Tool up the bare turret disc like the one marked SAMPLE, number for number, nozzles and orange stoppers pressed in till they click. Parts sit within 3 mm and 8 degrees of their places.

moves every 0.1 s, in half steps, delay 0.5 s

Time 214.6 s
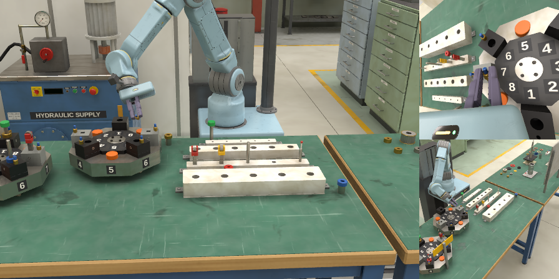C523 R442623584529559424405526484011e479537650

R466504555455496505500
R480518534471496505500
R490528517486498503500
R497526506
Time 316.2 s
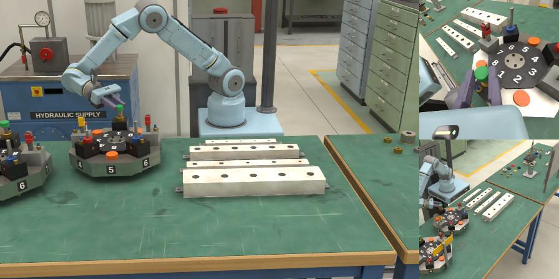C523 R426624603575533442439499421025e451557649

hold
hold
hold
R500500500500500500510
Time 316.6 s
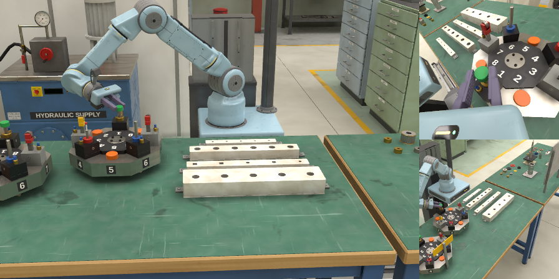C523 R426624603575532442439499421025e451557649

hold
hold
hold
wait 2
R498500498
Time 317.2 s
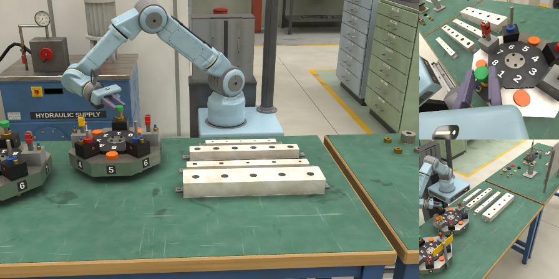C523 R426624603575532442439499421033e451557649

R496498496
R498482496
R504462498
R520444500504502504500
R540436498509504511500
R570444499514508516500
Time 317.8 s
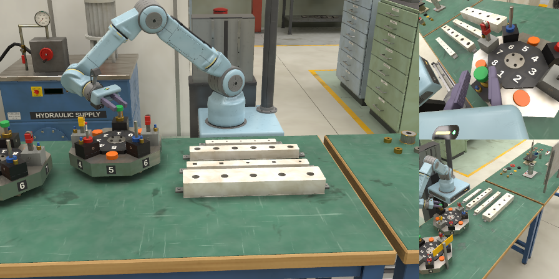C523 R426624602575532442439499421035e451557649

R593456500518512520500
R593466500518512520500
R580470502516510518500
R558478502513508513500
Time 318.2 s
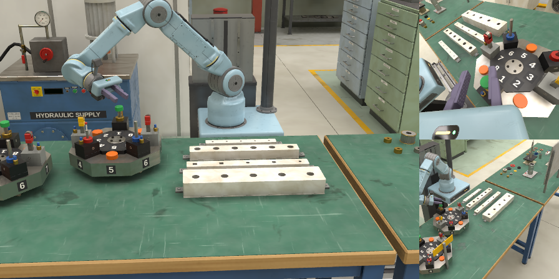C523 R429615602573536442438499421035e455552650

R542484500509504511500
R528490499507502507500
R518492500504502504500
R508496501502502502500
